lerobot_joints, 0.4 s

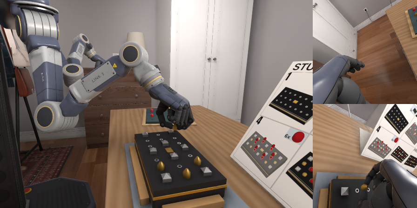R joints 75 30 -30 98 11 -86 9, 396 -576 73, 0 0 -100, 65 -76 0, 4, tips 18 33 106, 18 59 108, 6 45 64, -10 42 57, -21 41 52. L joints -58 59 65 135 -44 -108 -47, 401 175 194, 0 -1 -100, -100 0 0, 96, tips 15 12 123, 21 -106 124, 4 -106 125, -13 -107 122, -28 -104 102. Torso joints 454. Base. Camera 108 -942 248, 51 83 -21, 85 -52 0
{"right_j1.pos": 74.6, "right_j2.pos": 30.2, "right_j3.pos": -30.0, "right_j4.pos": 98.1, "right_j5.pos": 10.6, "right_j6.pos": -86.0, "right_j7.pos": 9.4, "right_grip.pos": 4, "right_thumb_x.pos": 17.7, "right_thumb_y.pos": 33.3, "right_thumb_z.pos": 106.0, "right_index_x.pos": 18.2, "right_index_y.pos": 59.0, "right_index_z.pos": 107.7, "right_middle_x.pos": 6.1, "right_middle_y.pos": 44.6, "right_middle_z.pos": 64.3, "right_ring_x.pos": -9.9, "right_ring_y.pos": 42.1, "right_ring_z.pos": 57.3, "right_little_x.pos": -21.2, "right_little_y.pos": 41.0, "right_little_z.pos": 52.2, "left_j1.pos": -58.5, "left_j2.pos": 58.5, "left_j3.pos": 64.9, "left_j4.pos": 134.5, "left_j5.pos": -44.4, "left_j6.pos": -108.1, "left_j7.pos": -47.2, "left_grip.pos": 100, "left_thumb_x.pos": 15.1, "left_thumb_y.pos": 12.0, "left_thumb_z.pos": 123.1, "left_index_x.pos": 21.1, "left_index_y.pos": -105.7, "left_index_z.pos": 124.2, "left_middle_x.pos": 4.0, "left_middle_y.pos": -106.2, "left_middle_z.pos": 125.3, "left_ring_x.pos": -12.5, "left_ring_y.pos": -106.9, "left_ring_z.pos": 121.5, "left_little_x.pos": -28.1, "left_little_y.pos": -104.4, "left_little_z.pos": 102.2, "t1.pos": 454.1, "forward.pos": 0.0, "left.pos": 0.0, "turn_left.pos": 0.0}

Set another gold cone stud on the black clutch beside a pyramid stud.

{"right_j1.pos": 74.7, "right_j2.pos": 29.1, "right_j3.pos": -30.2, "right_j4.pos": 97.5, "right_j5.pos": 10.0, "right_j6.pos": -84.5, "right_j7.pos": 9.1, "right_grip.pos": 0, "right_thumb_x.pos": 18.1, "right_thumb_y.pos": 35.7, "right_thumb_z.pos": 104.8, "right_index_x.pos": 19.2, "right_index_y.pos": 55.7, "right_index_z.pos": 106.4, "right_middle_x.pos": 6.0, "right_middle_y.pos": 44.2, "right_middle_z.pos": 65.1, "right_ring_x.pos": -10.2, "right_ring_y.pos": 41.5, "right_ring_z.pos": 57.5, "right_little_x.pos": -20.7, "right_little_y.pos": 40.9, "right_little_z.pos": 52.1, "left_j1.pos": -58.5, "left_j2.pos": 58.5, "left_j3.pos": 64.9, "left_j4.pos": 134.5, "left_j5.pos": -44.4, "left_j6.pos": -108.1, "left_j7.pos": -47.2, "left_grip.pos": 100, "left_thumb_x.pos": 15.1, "left_thumb_y.pos": 12.0, "left_thumb_z.pos": 123.1, "left_index_x.pos": 21.1, "left_index_y.pos": -105.7, "left_index_z.pos": 124.2, "left_middle_x.pos": 4.0, "left_middle_y.pos": -106.2, "left_middle_z.pos": 125.3, "left_ring_x.pos": -12.5, "left_ring_y.pos": -106.9, "left_ring_z.pos": 121.5, "left_little_x.pos": -28.1, "left_little_y.pos": -104.4, "left_little_z.pos": 102.2, "t1.pos": 454.1, "forward.pos": 0.1, "left.pos": -0.2, "turn_left.pos": 0.0}
